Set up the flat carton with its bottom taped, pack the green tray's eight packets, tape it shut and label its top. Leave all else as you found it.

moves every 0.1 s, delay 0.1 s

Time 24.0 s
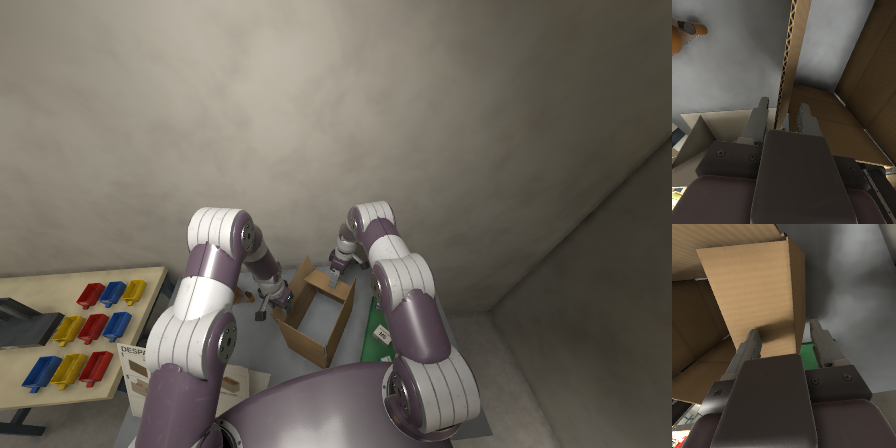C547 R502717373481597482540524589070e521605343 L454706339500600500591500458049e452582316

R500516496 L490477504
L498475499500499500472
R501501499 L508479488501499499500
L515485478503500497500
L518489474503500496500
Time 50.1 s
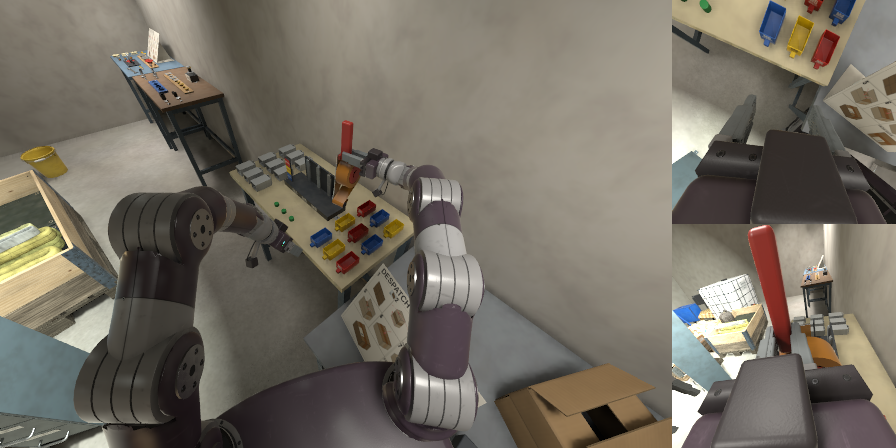C548 R510615431420502559560504580021e547582336 L465661369527589535580499440076e448560297

B449476455
B444474451
B442474449
B442474449
B444475451
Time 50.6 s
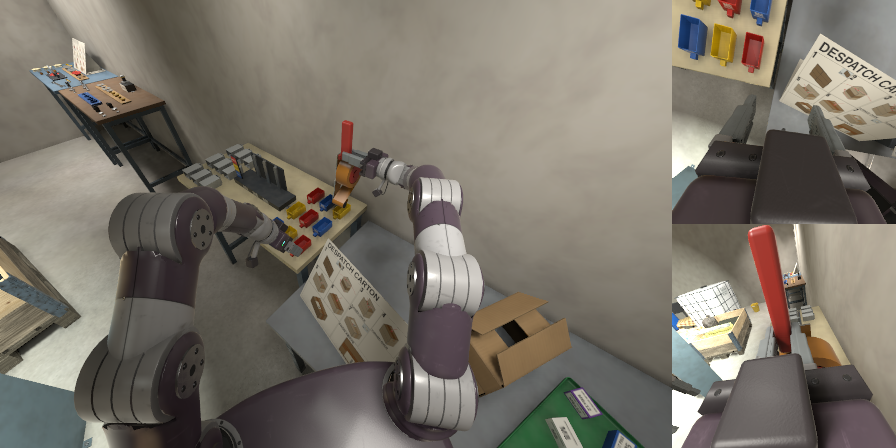C547 R510614432420502559559504580021e543582339 L464660370527590536580500440076e443560300

B449477456
B457480462
B465484469
B475488478
B487494489
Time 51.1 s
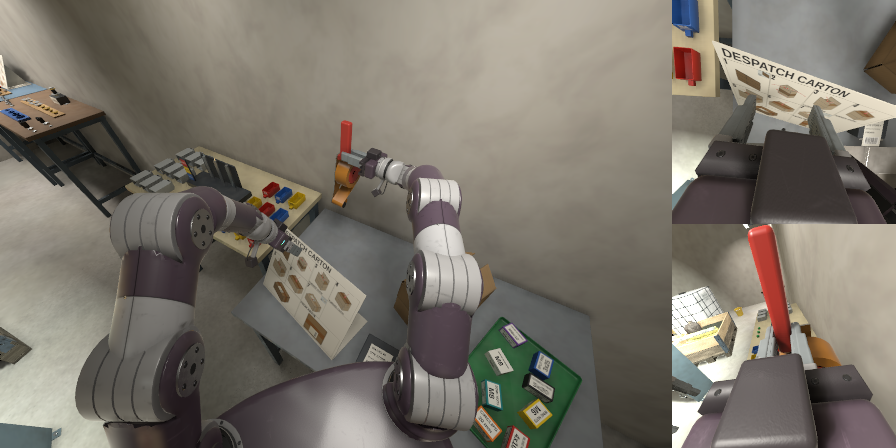C547 R509614433420502559559504580021e544583339 L463660372526589536580500440076e444560301

B495496495
B495490491
B489480481
B481469471
B474460463
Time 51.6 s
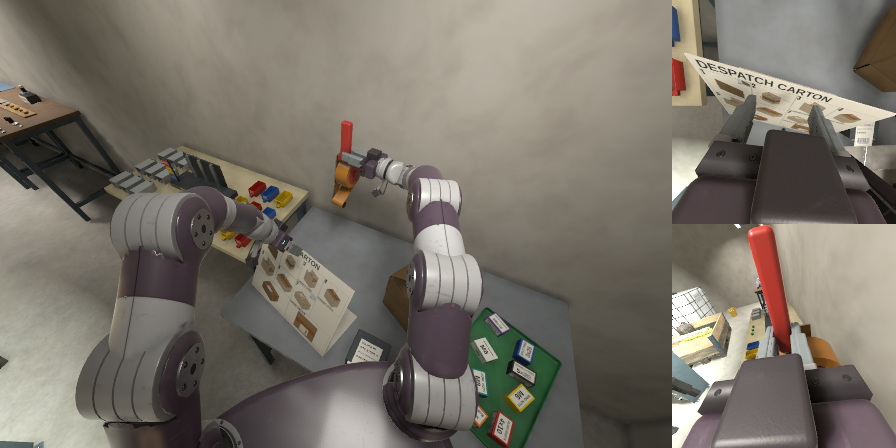C547 R511615432420503560560504580021e549583336 L466661370528589535580499440076e449560297

B470453456
B467449451
B465447449
B465447450
B467449452
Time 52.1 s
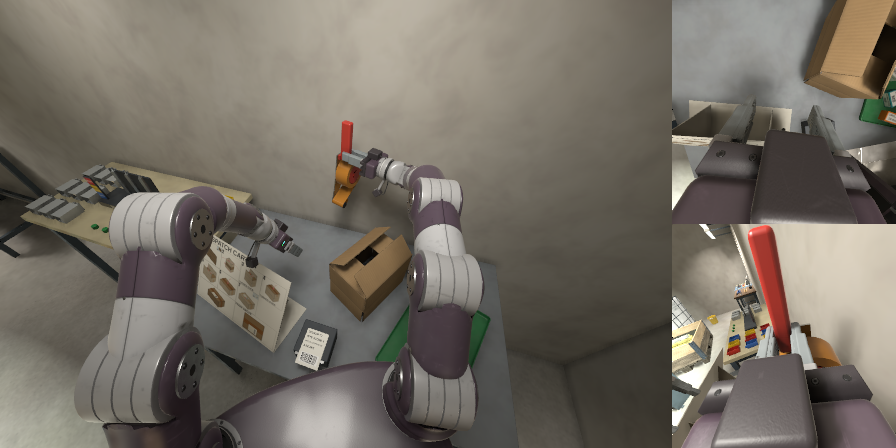C547 R510614432420502559559504580021e542582337 L464660370527590536580500440076e443560298

B470453455
B474460461
B479468470
B486478479
B493489489
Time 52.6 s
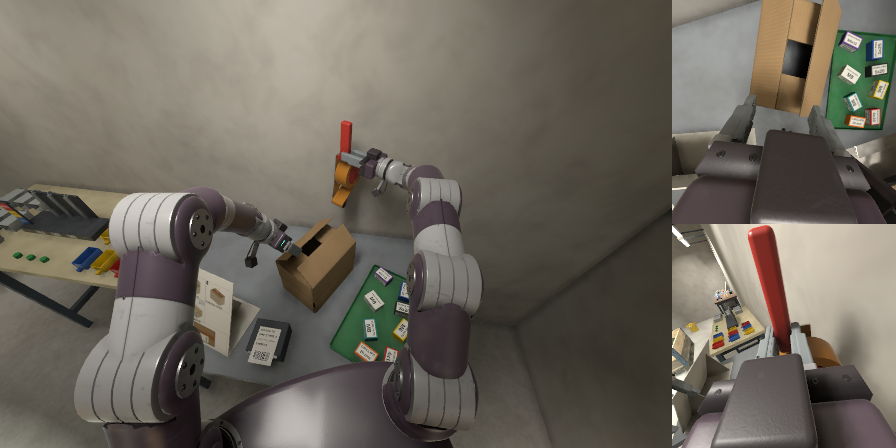C547 R508614433420501559559504580021e543582337 L463660371526590536580500440076e443560299

hold
hold
hold
hold
hold
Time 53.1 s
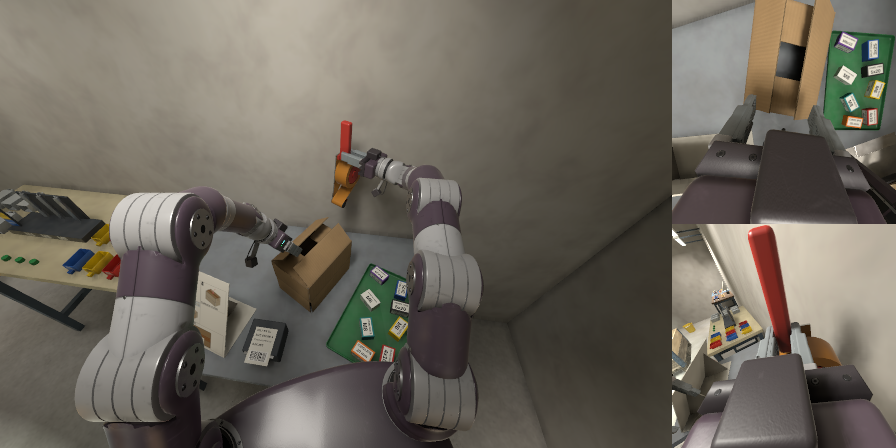C547 R510614432420502559559504580021e549582336 L464661371527589536580500440076e449560299

hold
hold
hold
hold
R499502498 L499502498
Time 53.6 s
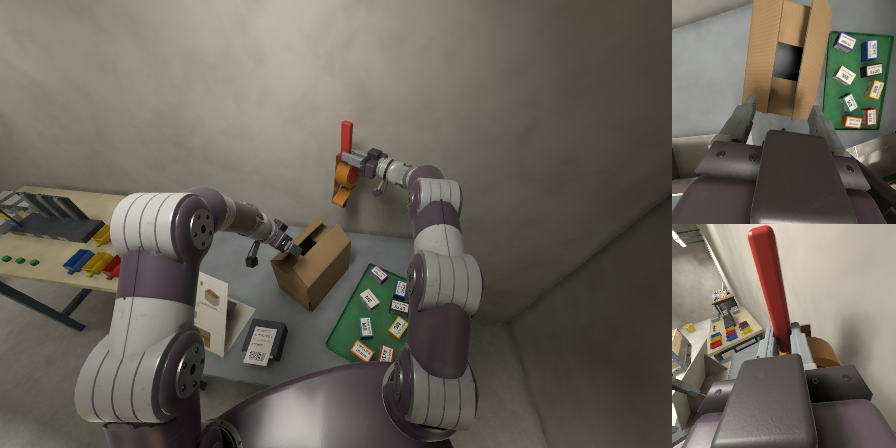C547 R510614432420502559559504580021e548582336 L464660371527589536580500440076e448560299

R499522500 L499516499
R499545502 L499531500
R497557504500499500500 L498538502501499500500
R497554504 L497539502
R498532500 L497537499
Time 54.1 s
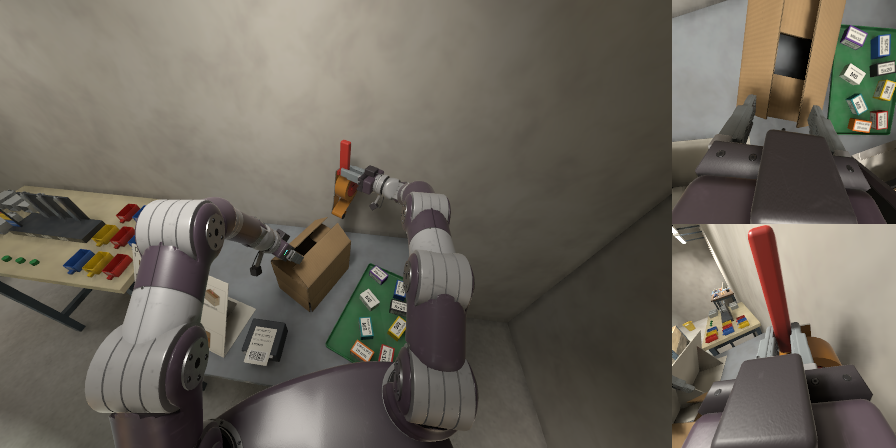C547 R509634434419502558558504581021e548595341 L464674372527589536581500441076e447567304

R499509497 L498533498
L499528496
L499525496
L499521498
L499516498
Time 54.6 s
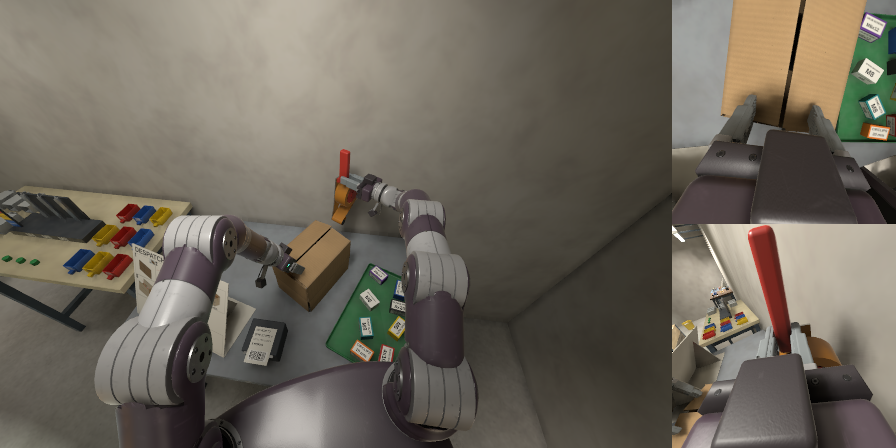C547 R509639435419502559559504581021e548602343 L463690372527589537581501441075e447582310

L499510498
hold
hold
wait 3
R499497498
R499496497
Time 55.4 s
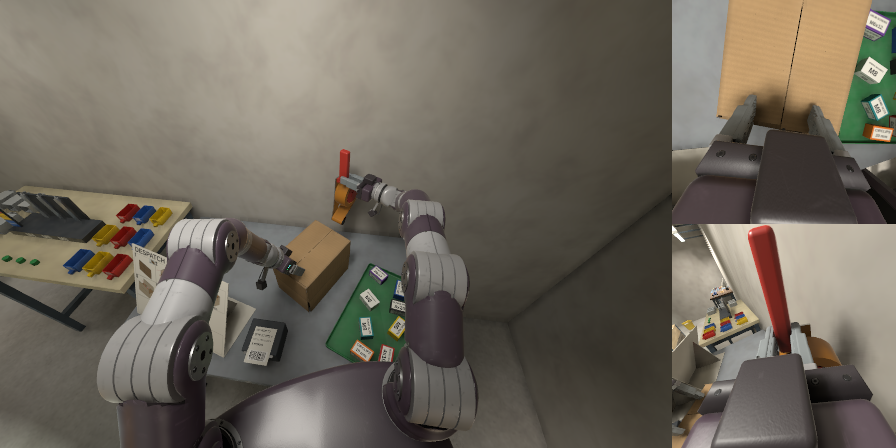C547 R509639435419502559559504581021e548602343 L463691372527589537581500441075e447583310

hold
hold
hold
R498519496500501500500
R497539492500502500500
R495543489
